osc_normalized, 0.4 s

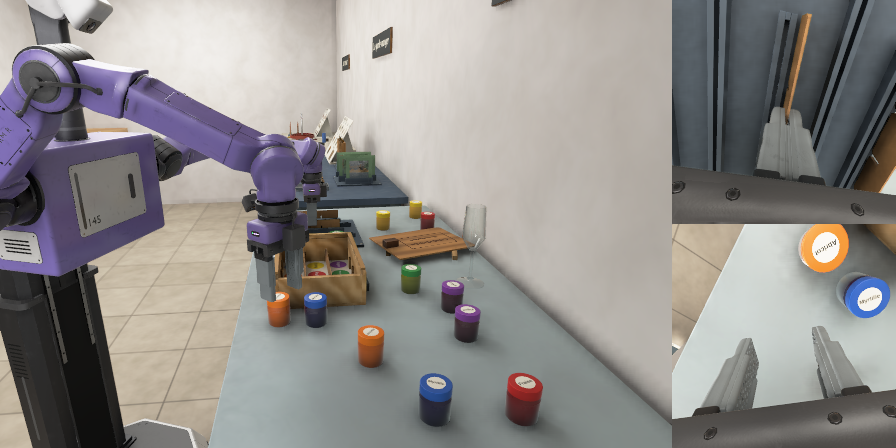R 581 -140 108, 0 0 -100, 40 92 0, 51. L 431 460 34, 0 0 -100, -37 93 0, 2. Base. Camera 857 -769 434, -26 92 -30, 96 27 -1

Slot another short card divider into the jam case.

[0.000, 0.000, 0.000, 0.000, 0.000, 0.000, -0.09, 0.055, -0.146, 0.420, 0.000, 0.000, 0.000, 1.00, 0.000, 0.000, 0.000]
